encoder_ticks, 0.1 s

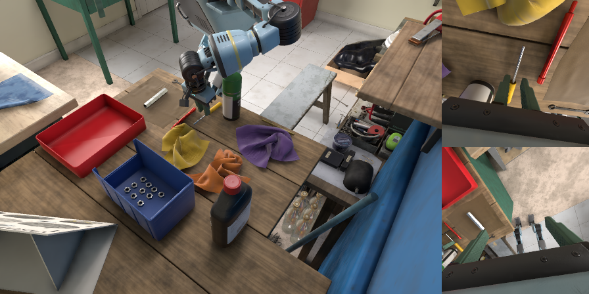R joints 130 2 -77 74 -81 106 -106, 497 40 293, 0 0 -100, 0 -100 0, 110. L joints 125 88 -115 112 91 -83 36, 346 477 35, -19 -5 -98, 22 -97 0, 21. Torso joints 400. Base. Camera 774 1162 750, -39 -53 -75, -80 60 -1
3526,2072,1170,2887,1124,3254,846,110,3472,3049,743,3322,3084,1099,2462,21,400,0,0,2048

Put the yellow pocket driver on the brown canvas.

3526,2072,1170,2887,1124,3254,845,110,3454,3048,736,3321,3071,1123,2462,21,400,0,0,2048
